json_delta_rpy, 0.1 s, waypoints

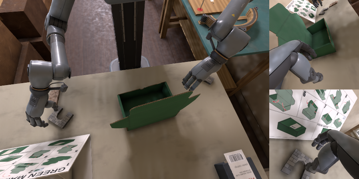R 555 -459 880, 1 0 -100, 77 -64 1, 54, tips 17 12 123, 27 82 124, 6 82 124, -16 83 121. L 531 182 929, -1 0 -100, -43 90 0, 52, tips 17 -12 124, 27 -81 125, 6 -81 124, -16 -81 121. Base. Camera 827 -145 1520, -45 10 -89, 20 98 1

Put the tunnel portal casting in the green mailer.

{"right": {"position": {"x": 1.7, "y": 1.8, "z": -28.7}, "rotation": {"roll": -0.2, "pitch": 0.0, "yaw": 0.2}, "grip": 0.57, "thumb": {"thumb_x": 0.1, "thumb_y": -0.2, "thumb_z": 0.0}, "index": {"index_x": 0.4, "index_y": 0.2, "index_z": 0.0}, "middle": {"middle_x": 0.0, "middle_y": 0.6, "middle_z": -0.1}, "ring": {"ring_x": -0.3, "ring_y": 0.2, "ring_z": 0.0}}, "left": {"position": {"x": -0.2, "y": 0.0, "z": -0.2}, "rotation": {"roll": -0.2, "pitch": -0.3, "yaw": -0.1}, "thumb": {"thumb_x": 0.1, "thumb_y": 0.3, "thumb_z": 0.0}, "index": {"index_x": -0.2, "index_y": -0.5, "index_z": 0.0}, "middle": {"middle_x": 0.0, "middle_y": 0.4, "middle_z": 0.0}, "ring": {"ring_x": 0.3, "ring_y": -0.2, "ring_z": 0.0}}}
